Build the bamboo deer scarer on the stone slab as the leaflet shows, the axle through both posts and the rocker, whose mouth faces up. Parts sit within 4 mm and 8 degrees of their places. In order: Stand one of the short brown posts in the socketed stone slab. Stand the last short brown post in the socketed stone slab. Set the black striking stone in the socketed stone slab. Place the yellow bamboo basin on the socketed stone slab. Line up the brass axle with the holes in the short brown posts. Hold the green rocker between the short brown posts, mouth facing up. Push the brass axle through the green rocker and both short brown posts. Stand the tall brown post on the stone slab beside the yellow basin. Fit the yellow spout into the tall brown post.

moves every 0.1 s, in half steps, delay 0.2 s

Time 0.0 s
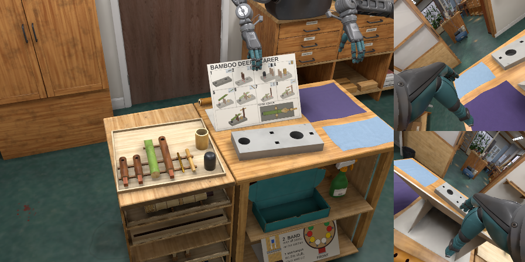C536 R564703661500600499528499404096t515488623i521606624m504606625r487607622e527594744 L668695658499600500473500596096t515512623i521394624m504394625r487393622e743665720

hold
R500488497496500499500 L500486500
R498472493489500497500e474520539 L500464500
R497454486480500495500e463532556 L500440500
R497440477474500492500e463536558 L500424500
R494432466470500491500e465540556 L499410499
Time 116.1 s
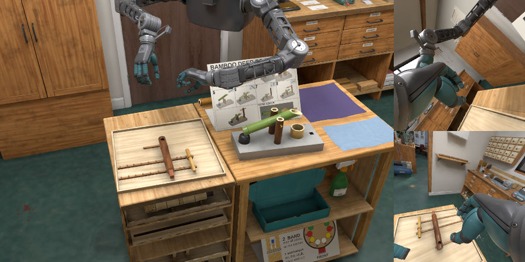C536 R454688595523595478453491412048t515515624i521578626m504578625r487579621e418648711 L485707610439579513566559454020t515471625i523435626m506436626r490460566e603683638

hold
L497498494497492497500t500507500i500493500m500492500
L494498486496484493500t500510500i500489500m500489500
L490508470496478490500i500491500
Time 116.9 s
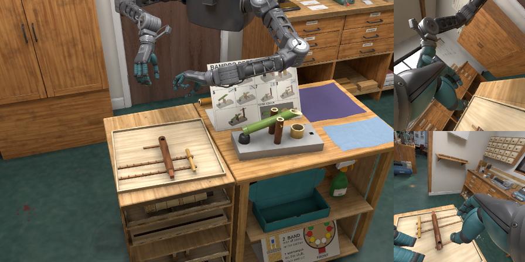C536 R454688595523595478453491412048t515515624i521578626m504578625r487579621e418648711 L483709603444583501577552463040t515480625i523425626m506425626r490460566e603681638

L474556432490466485500e464488485
L474558427490466485500e456490485
L472562428491466486500e449494487
L472564431491466486500e442490485
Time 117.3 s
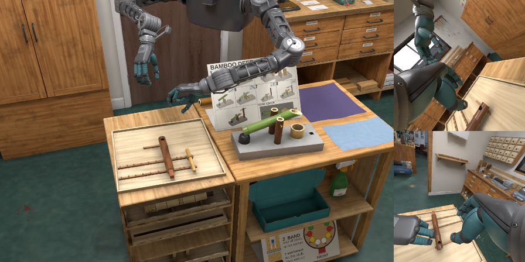C536 R454688595523595478453491412048t515515624i521578626m504578625r487579621e418648711 L478719589455588484589542479041t515481625i523425626m506425626r490460566e597680635

L474566432491466483500
L474566432491466483500
L477566438490466485500
L480560452491468486500
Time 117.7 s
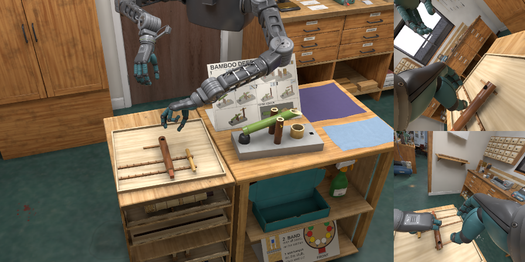C536 R454688595523595478453491412048t515515624i521578626m504578625r487579621e418648711 L473733574470591470595531499041t515481625i523425626m506425626r490460566e585678632

L485550466491474489500
L488544480494484492500
L491540492
L496526499499498499500
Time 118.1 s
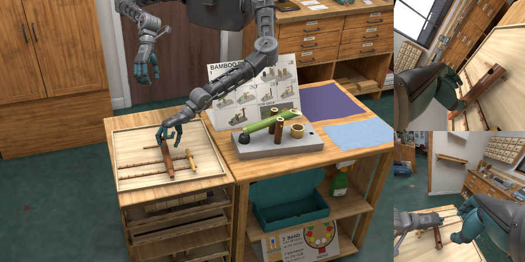C536 R454688595523595478453491412048t515515624i521578626m504578625r487579621e418648711 L469745563487591460596522519041t515481625i523425626m506425626r490460566e571678632

hold
hold
hold
hold
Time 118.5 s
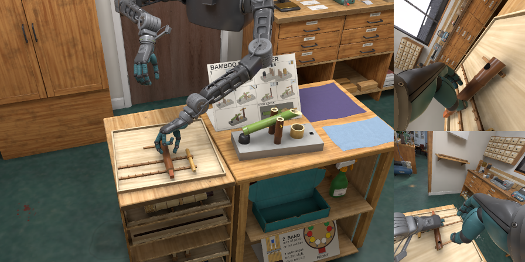C536 R454688595523595478453491412048t515515624i521578626m504578625r487579621e418648711 L468751562490591459595521521041t515481625i523425626m506425626r490460566e567680633

L496512501500500503500
L492522503
L492528503
L493524499
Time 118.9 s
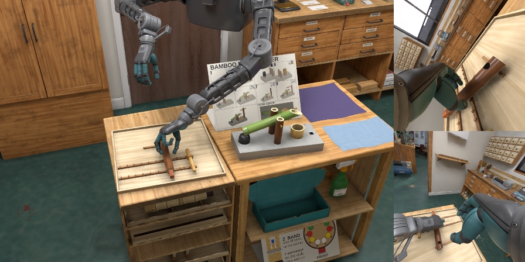C536 R454688595523595478453491412048t515515624i521578626m504578625r487579621e418648711 L468752562489590459595522521041t515481625i523425626m506425626r490460566e566681634

L496516499
hold
hold
hold
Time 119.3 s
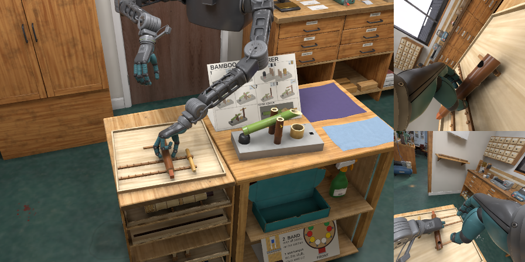C536 R454688595523595478453491412048t515515624i521578626m504578625r487579621e418648711 L466756563488590459595522521041t515481625i523425626m506425626r490460566e563684635

Lt500492500i500506500m500506500
hold
Lt500493500i500506500m500506500
Lt500499500i500506500m500506500
Lt500497499i500502499m500502499
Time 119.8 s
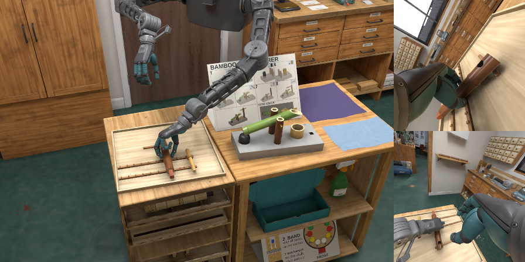C536 R454688595523595478453491412048t515515624i521578626m504578625r487579621e418648711 L466756563488590459595522521030t515475625i523430626m506430626r490460566e563684635

Lt501489497i500504499m500504498r500500499
Lt502479494i499507498m500507497r500500497
Lt502475492i499510497m499510496
L500490500t502477493i499511497m499511496r500500497
L500472500500502500500r500500497
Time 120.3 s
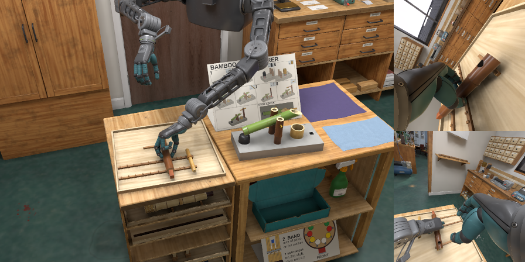C536 R454688595523595478453491412048t515515624i521578626m504578625r487579621e418648711 L466756563489590459595522521027t515474624i524432626m507431625r490460565e563684635

L501448499e521470484
L501428499501500501500i498511497r500500497e529462481
L503412500503496503500e535460481
L510404501504494507500r500499497e546462484
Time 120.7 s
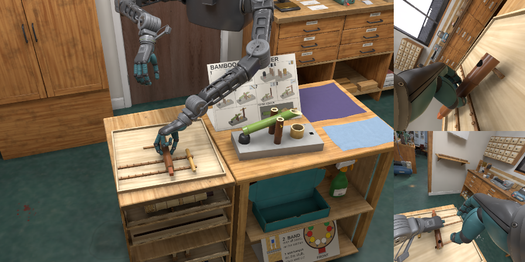C536 R454688595523595478453491412048t515515624i521578626m504578625r487579621e418648711 L466751563488590459595522521026t515473624i524432625m506432625r490460561e565681634

L517404503507492510500e549464487
L523414503509492511500e551468491
L520428503507492510500r500499498
L517450503506494508500
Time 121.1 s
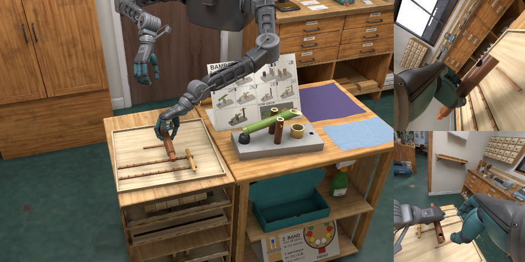C536 R454688595523595478453491412048t515515624i521578626m504578625r487579621e418648711 L468732563486591461593525525026t515473624i523432625m506432625r490459558e574673630

L511466503
L506486500501498501500r500498499
L500496500
hold
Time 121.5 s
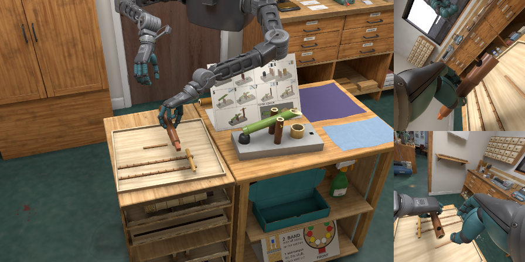C536 R454688595523595478453491412048t515515624i521578626m504578625r487579621e418648711 L472720564482592464591530530026t515473624i523432625m506432625r490458556e582669629

hold
L503476500503498503500
L506450500504496504500
L514424500506494508500
